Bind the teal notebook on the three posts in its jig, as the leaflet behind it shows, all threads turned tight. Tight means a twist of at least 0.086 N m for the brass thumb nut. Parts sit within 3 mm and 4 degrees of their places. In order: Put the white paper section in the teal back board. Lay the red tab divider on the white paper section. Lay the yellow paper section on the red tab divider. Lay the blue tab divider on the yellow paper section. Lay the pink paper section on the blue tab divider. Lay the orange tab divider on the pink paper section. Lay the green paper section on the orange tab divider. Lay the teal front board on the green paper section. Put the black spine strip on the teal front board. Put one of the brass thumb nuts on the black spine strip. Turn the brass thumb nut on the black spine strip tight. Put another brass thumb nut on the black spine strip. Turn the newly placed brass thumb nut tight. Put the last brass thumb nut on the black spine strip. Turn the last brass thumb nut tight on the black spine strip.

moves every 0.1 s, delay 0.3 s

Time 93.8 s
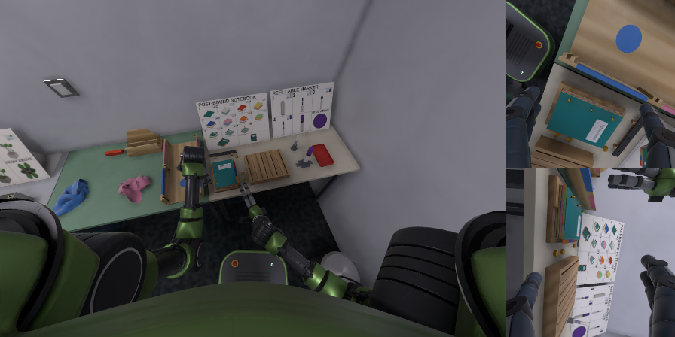C558 R495692332463513592477403505126t500425645i512574647m488574647e576653227 L436686361500600500446500584126t500575645i512426647m488426647e446655263 E502558

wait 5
R498491526496496491500t500509500i500492500m500491500 L502500505500501500500t500491500i500509500m500509500
R498484551491492482500t500513500i500488500m500488500 L504502512500503500500t500488500i500512500m500512500
R508484561486484472500t500512500i500489500m500490499 L507503520500504500500t500489500i500511500m500511500
R523493550482475467500t500511500i500489500m500490499 L509504527500505500500t500489500i500511500m500511500
R540506524481466464500t500512500i500489500m500489500 L511504530500506500500t500489500i500511500m500511500
R552513501482459463500t500512500i500489500m500488500 L512504531500506500500t500489500i500511500m500511500
R559514486486455462500t500511500i500489500m500488500 L512504530500506500500t500489500i500511500m500511500
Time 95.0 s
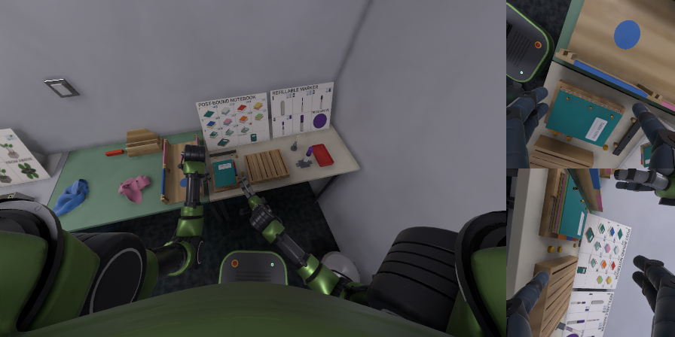C558 R495688346459529586458410511106t500438646i512561647m488562647e564655234 L437687365500600500448500585107t500563646i512439647m488439647e446654268 E502558

R562510480490452461500t500512494i500489496m500489496 L512504531501506500500t500489500i500511500m500511500
R563505481495451460500t500512490i500489492m500488491 L511505531501507500500t500489500i500511500m500511500
R563502484498451459500t500513485i500487485m500487485 L511505532501507500500t500489500i500511500m500511500
R564499488500451459500t500511489i500488488m500488488 L511505532500507500500t500489500i500512500m500512500
